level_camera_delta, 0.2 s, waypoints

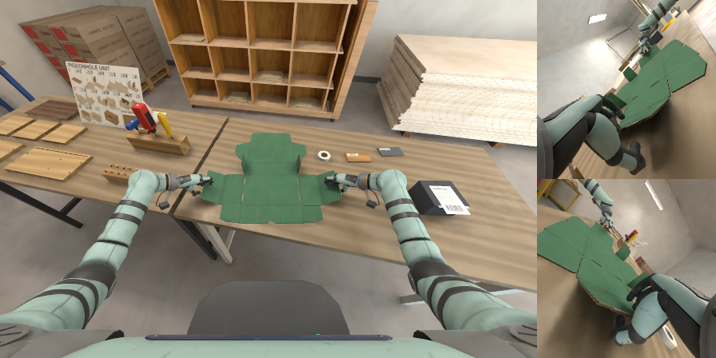R 250 588 420, -32 93 19, -80 -37 47, 18, tips 14 18 91, 14 60 92, 5 37 62. L -249 582 412, 32 93 19, -81 37 -46, 28, tips 13 -11 92, 13 -68 92, 5 -37 62. Base. Head 0 49. Camera 607, 0 78 62, 100 0 0

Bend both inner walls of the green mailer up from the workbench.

R497491499500500500499t500500500i500500500m500499501 L508479467500498499509t500506503i500495503m500500500 B500500500
